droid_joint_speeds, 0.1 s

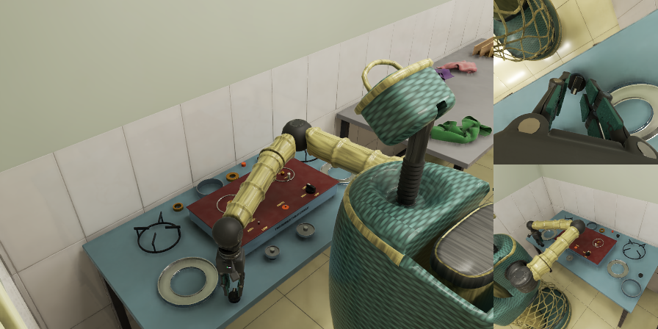R joints 91 -2 82 115 -93 -83 -21, 402 271 63, 0 0 -100, 67 74 0, 30. Torso joints 609. Base. Camera -328 695 1080, 68 -47 -56, -60 -80 -6

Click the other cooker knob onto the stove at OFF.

[-0.03, 0.01, -0.07, -0.02, -0.05, 0.05, 0.15, 0.74, 0.001, 0.000, 0.000, 0.00]
